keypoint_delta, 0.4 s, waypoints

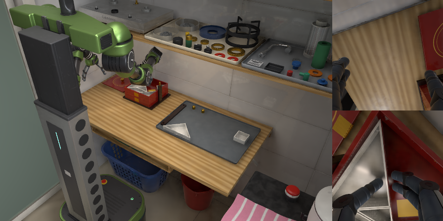R -154 1098 1830, -2 100 2, 99 2 15, 14, tips 0 -17 145, 12 15 147, -12 15 146. L -497 1020 1807, 0 100 0, 86 0 52, 126, tips 0 75 145, 12 -74 147, -12 -74 147. Base. Camera 1183, 0 59 81, 100 1 0

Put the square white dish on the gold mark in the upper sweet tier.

R508470500500500499508500501t500500501i500500500m500501500 L500500501501500498499500501 B500500500
